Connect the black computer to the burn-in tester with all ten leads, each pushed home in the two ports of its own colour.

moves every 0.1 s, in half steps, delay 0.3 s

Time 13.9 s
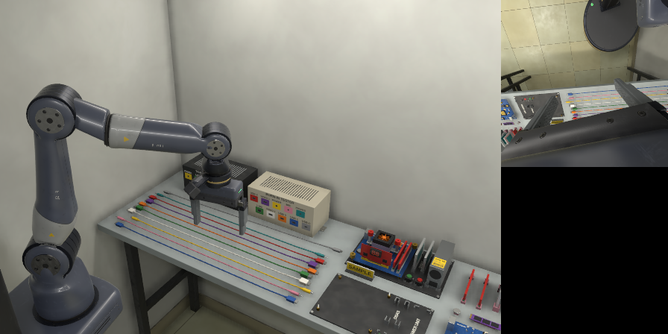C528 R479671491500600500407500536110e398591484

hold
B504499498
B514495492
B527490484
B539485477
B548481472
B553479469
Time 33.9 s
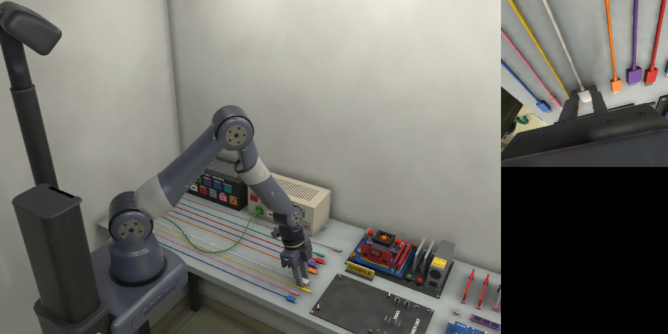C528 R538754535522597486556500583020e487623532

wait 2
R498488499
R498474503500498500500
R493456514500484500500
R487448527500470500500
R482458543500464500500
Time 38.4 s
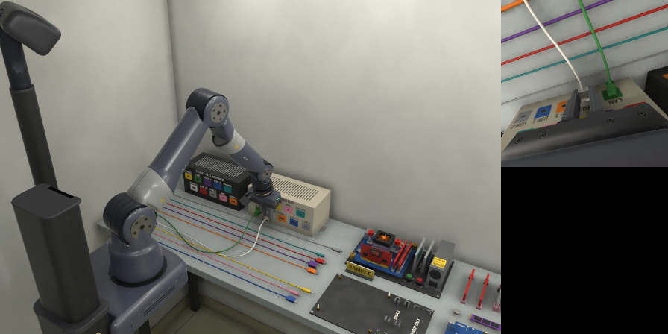C528 R513746610513597520416500554019e469621563

R508500510
R504500505
R500498500
R498498496
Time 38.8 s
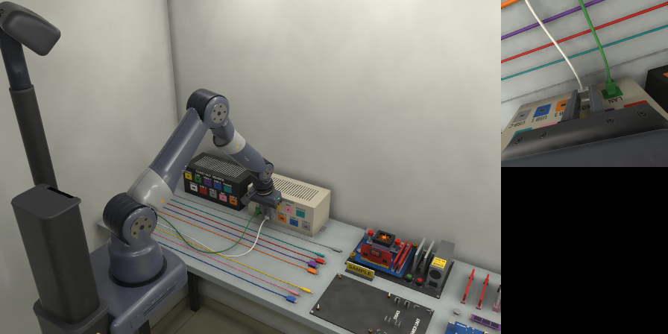C528 R513746610513597520416500554019e469622563

hold
hold
hold
hold
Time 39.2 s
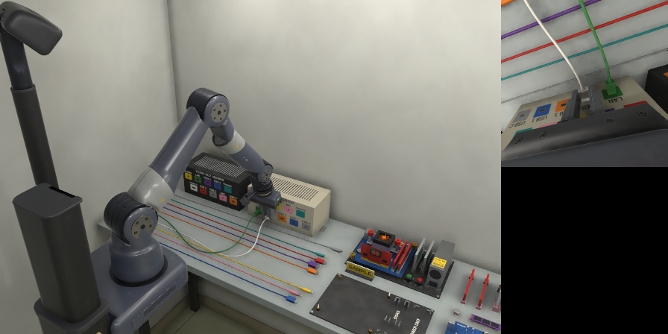C528 R513746610514597522416500555019e469621563

R498498496500500500510
R498498496500500500508
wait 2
R498492496
R495478492
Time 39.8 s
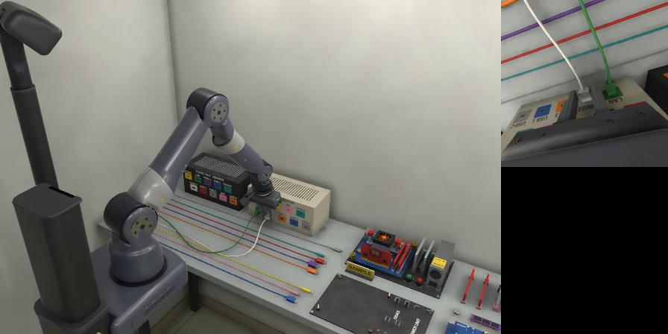C528 R513746610514597522416500555029e469621563

R498464482500508500500
R503458466500522500500
R511464454500532500500
R521480447500536500500
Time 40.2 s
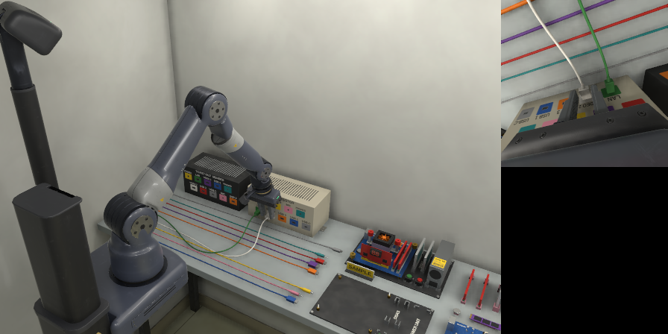C528 R513742608514597521417500556027e467617560

R527492444500536500487
R530498443500536500500
R528500442500536500500
R529498440500536500500
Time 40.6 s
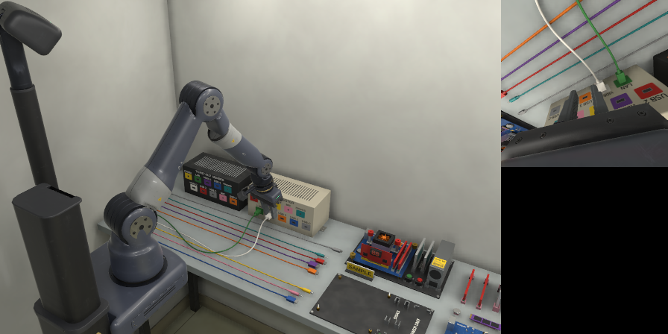C528 R516737599519597518432500573023e466613556

R528498442500536500500
R528498442498536499500
R528500442498536499500
R528500442500536500500
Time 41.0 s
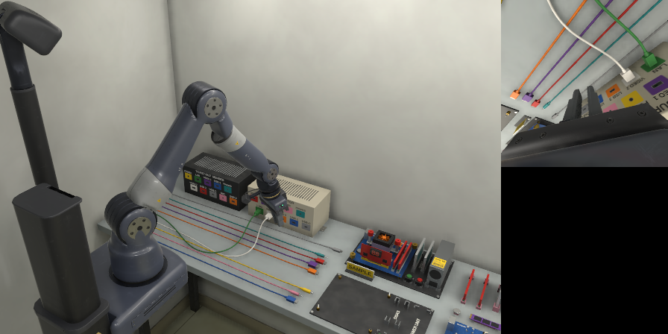C528 R524737585523597512458499591014e469612549

R528500442500534500500
R530498443500534500500
R530498443500536500500
R528498442498536499500
